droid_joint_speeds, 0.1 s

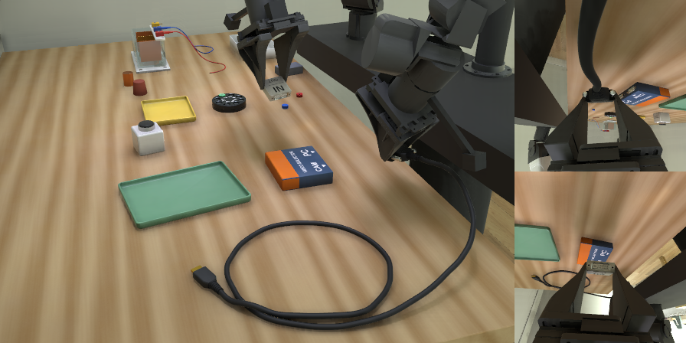R joints 34 29 88 52 65 -59, 383 -33 887, -10 44 -89, -99 -11 6, 39. L joints 16 -5 150 18 55 -50, 257 171 824, 6 -62 -79, 95 28 -14, 39. Camera 723 853 1230, -29 -83 -48, -94 34 -2

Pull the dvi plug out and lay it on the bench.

[0.00, 0.00, 0.00, 0.00, 0.00, 0.00, 0.61, 0.06, 0.31, 0.21, -0.67, -0.33, -0.34, 0.61]
